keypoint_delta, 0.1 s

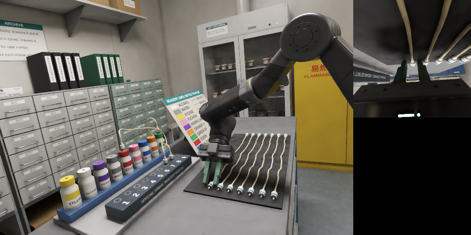R 64 332 608, -37 67 -64, 87 0 -50, 23. Base. Camera 356, -2 19 98, 99 13 0

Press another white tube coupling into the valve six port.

R500500500520499489480499512 B500500500
